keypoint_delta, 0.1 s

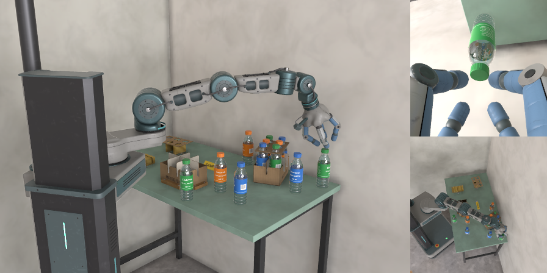R 456 500 1600, 43 88 21, 11 -28 96, 42, tips 0 -31 157, 30 0 157, 0 30 157, -30 0 157. Base. Camera 696, 0 29 96, 100 1 0

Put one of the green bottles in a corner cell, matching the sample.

R499500500501501497502498505t500500500i500500500m500500500r500500500 B500500500
